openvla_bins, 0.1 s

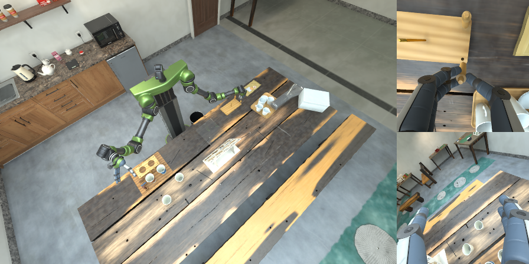R -488 310 1115, 39 92 8, -89 35 30, 126, tips 0 -75 146, 12 74 147, -12 74 147. L 556 -430 2119, 6 46 89, 78 -58 25, 5, tips 0 12 144, 12 -11 146, -12 -10 146. Base. Camera 1850, -6 -46 -89

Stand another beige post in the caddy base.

128 128 128 128 128 128 255 128 128 128 128 128 128 128 128 128 128 129 131 128 128 128 0 128 128 128 128 128 128 128 128 128 128 128 128
